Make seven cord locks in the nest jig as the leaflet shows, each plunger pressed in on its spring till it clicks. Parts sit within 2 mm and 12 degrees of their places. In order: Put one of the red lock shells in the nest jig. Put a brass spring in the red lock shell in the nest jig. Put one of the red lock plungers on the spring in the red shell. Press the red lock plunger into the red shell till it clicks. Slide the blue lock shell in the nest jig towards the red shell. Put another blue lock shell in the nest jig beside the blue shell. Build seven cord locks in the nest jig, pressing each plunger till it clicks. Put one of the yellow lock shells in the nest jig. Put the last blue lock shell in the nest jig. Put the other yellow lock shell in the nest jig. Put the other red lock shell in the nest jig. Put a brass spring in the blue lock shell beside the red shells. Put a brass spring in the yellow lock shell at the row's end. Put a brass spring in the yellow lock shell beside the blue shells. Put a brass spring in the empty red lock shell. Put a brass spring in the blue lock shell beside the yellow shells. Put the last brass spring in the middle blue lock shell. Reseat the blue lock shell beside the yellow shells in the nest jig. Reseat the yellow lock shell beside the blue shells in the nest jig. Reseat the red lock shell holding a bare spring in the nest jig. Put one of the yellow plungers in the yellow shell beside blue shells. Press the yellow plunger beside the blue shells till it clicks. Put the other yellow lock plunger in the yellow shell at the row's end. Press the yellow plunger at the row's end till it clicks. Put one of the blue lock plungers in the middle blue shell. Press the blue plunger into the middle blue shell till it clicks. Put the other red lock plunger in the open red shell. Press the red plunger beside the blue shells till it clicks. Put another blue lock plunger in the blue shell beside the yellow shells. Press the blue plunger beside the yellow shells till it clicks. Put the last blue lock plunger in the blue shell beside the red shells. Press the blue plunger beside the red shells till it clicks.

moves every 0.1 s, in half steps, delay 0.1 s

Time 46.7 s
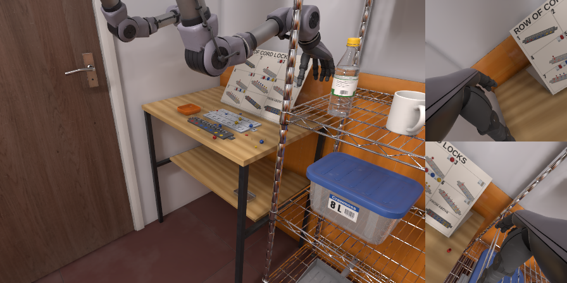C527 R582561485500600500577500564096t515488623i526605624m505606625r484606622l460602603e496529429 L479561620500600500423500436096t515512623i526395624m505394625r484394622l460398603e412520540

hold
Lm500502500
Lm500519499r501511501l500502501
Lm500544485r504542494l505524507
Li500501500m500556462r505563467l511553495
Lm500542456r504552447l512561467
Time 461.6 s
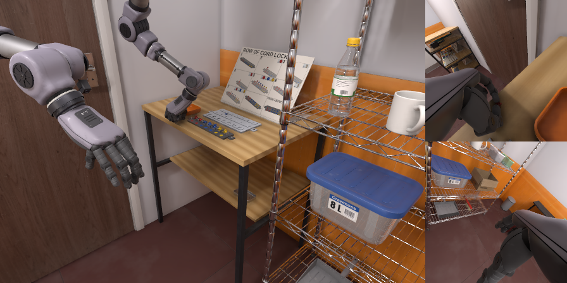C527 R448576370500600500594500465096t515488623i526605624m505606625r484606622l460602603e358505417 L458618534496597526594495534000t515464608i522444610m505456566r488459559l473461555e424520535

Lt500502500i500496500m500501505r500501505l500501503
Lm500500505r500501505l500501504
Lm500500505r500500505
Lm500500503r500500503l500500502
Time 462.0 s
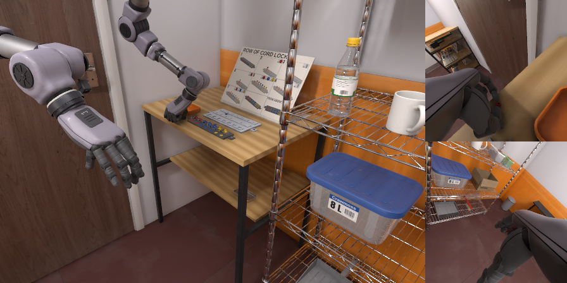C527 R448576370500600500594500465096t515488623i526605624m505606625r484606622l460602603e358505417 L458618534496597526594495534004t515467608i522440610m505456571r489460563l473462558e424520535

hold
Lm500500501
hold
L500498500
L500490500
L500480498504498501500t500501500i500499500
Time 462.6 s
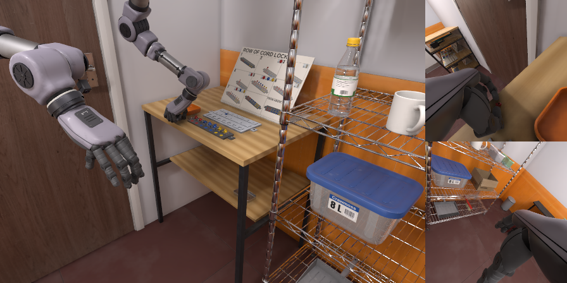C527 R448576370500600500594500465096t515488623i526605624m505606625r484606622l460602603e358505417 L458618534496597526594495534004t515467608i522440610m505456574r489460566l473462559e424520535

L501478492512498502500
L503484486520498504500
L503492482526498505500
L503494484528498505500i500500499
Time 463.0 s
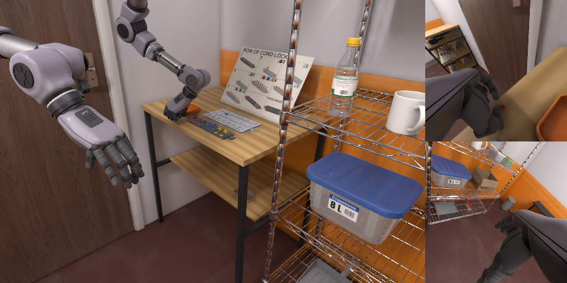C527 R448576370500600500594500465096t515488623i526605624m505606625r484606622l460602603e358505417 L458614533494593535593493535005t515468608i522439610m505456574r489460566l473462559e423521533

L505496487522498504500
L502498490516500503500
L501500494510500502500
L499500496506500501500
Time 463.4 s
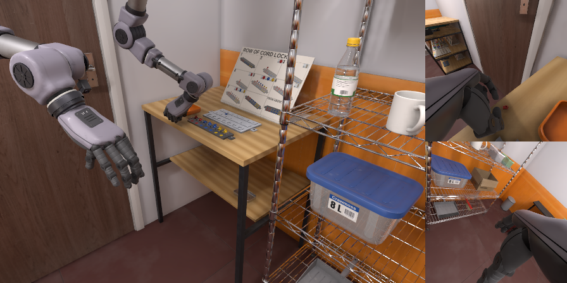C527 R448575370500600500594500465096t515488623i526605624m505606625r484606622l460602603e358505417 L459613531491587548593490534006t515468608i522439609m505456574r489460566l473462559e423526522

hold
hold
L498508512500504500500
L496514520500506500500
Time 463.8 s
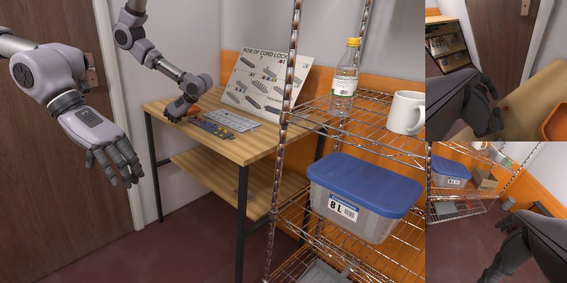C527 R448576370500600500594500465096t515488623i526605624m505606625r484606622l460602603e358505417 L459613531491587549593490534006t515468608i522439609m505456574r489460566l473462559e423526521

L496516520
L498516510
L499516504
L500512500
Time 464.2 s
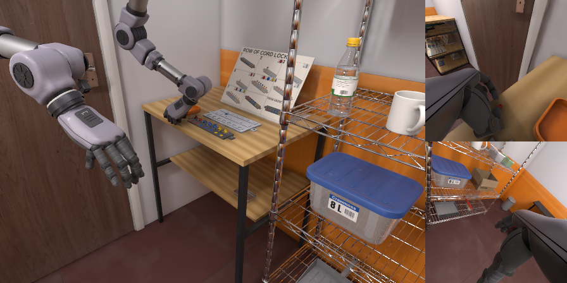C527 R448576370500600500594500465096t515488623i526605624m505606625r484606622l460602603e358505417 L458617534493587550594490532006t515468608i522439609m505456574r489460566l473462559e424526522

L500508500
L500504500
L500502500
hold
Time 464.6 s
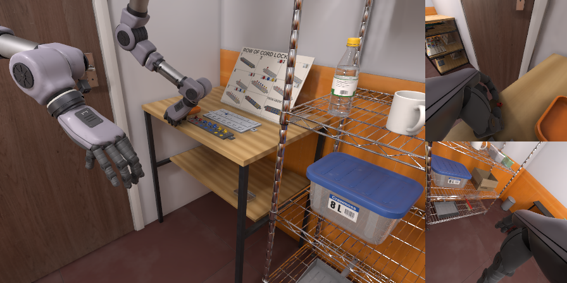C527 R448576370500600500594500465096t515488623i526605624m505606625r484606622l460602603e358505417 L458618534493587550594490532006t515468608i522439609m505456574r489460566l473462559e425527522

Lt500496500i500503500
Lt500495500i499504500
Li500504500
Lt500497500i500505500
Lt500497500i500505500
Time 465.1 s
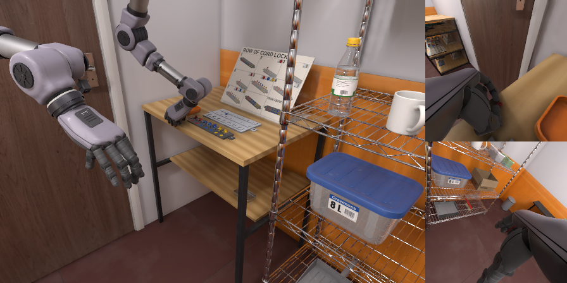C527 R448576370500600500594500465096t515488623i526605624m505606625r484606622l460602603e358505417 L458618534493587549594490532000t515464608i522443609m505456574r489460566l473462559e425527522

Li500505500
Lt500497500i500505500
Lt500499499i500502499
Lt501498498i500503497m500500497r500500497l500500498
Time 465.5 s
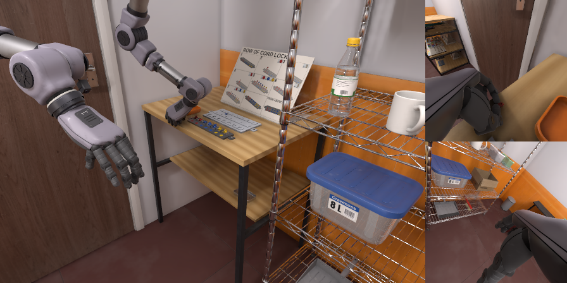C527 R448576370500600500594500465096t515488623i526605624m505606625r484606622l460602603e358505417 L458618534493587550594490532000t515463609i521447611m505456574r489460566l473462559e425527522

hold
Lt501495498i500504498m500500497r500500497l500500497
Lt500496499m500500497r500500497
Li500503499m500500497l500500498
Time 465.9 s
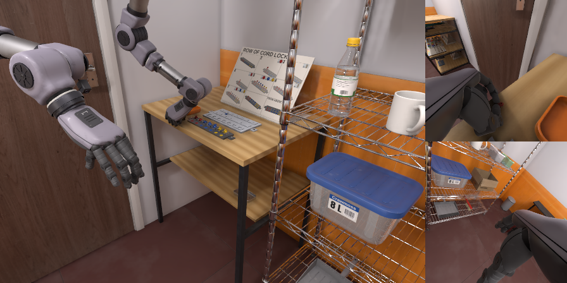C527 R448576370500600500594500465096t515488623i526605624m505606625r484606622l460602603e358505417 L458618534493587549594490532000t516463608i521447610m505456571r489460563l473462557e425527522

Lr500499498l500499498
Li500504498
L500494500
L500480500
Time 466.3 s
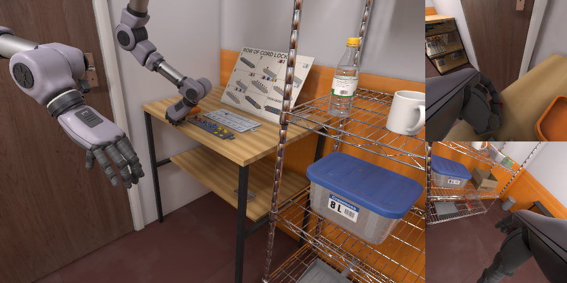C527 R448576370500600500594500465096t515488623i526605624m505606625r484606622l460602603e358505417 L458618534493587549594490532000t515463609i521447610m505456568r488459560l473461554e425527522

L498470502505498497500
L498468502514496492500
L498472502523492488500
L500478500529488485500
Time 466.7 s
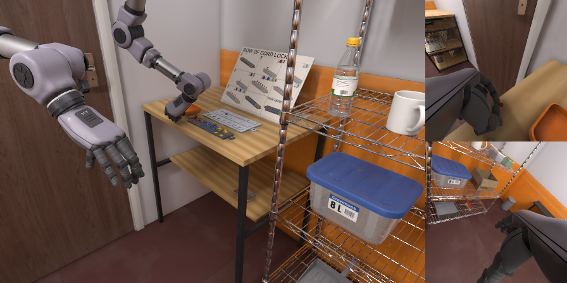C527 R448576370500600500594500465096t515488623i526605624m505606625r484606622l460602603e358505417 L458611535495582556593483533000t515463609i521447610m505456568r488459560l473461554e421524522

L500482502534488484500
L499488504534488484500
L499490504532488482500
L499492504530488479500
